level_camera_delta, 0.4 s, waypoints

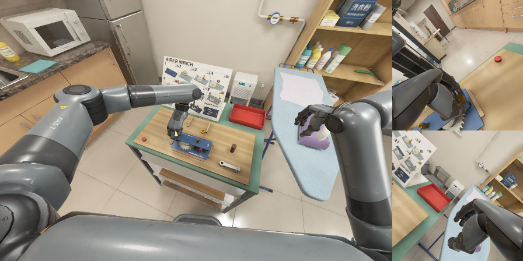R 397 382 307, -1 100 1, 25 0 97, 38, tips 17 19 124, 26 74 125, 6 74 125, -13 40 67. L -103 538 397, 0 100 1, 38 0 92, 24, tips 18 -26 124, 25 -67 124, 6 -66 124, -14 -43 56. Camera 615, 0 79 61, 100 0 0

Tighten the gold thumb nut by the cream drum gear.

R500500500500500499501t499501500i500500500r500500500 L500496500501423499504t500502500i500498500m500497500r500501505
